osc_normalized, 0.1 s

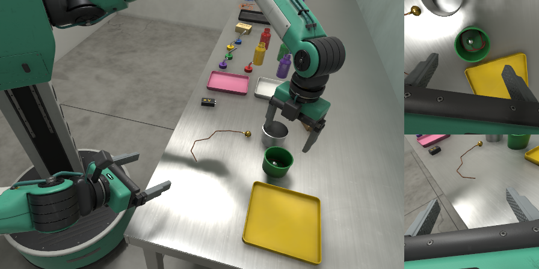R 508 274 88, -31 87 -38, 94 34 0, 104. L 572 608 137, 0 -1 -100, 95 31 -1, 100. Camera 894 187 597, -62 35 -71, 44 90 6

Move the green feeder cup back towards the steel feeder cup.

done
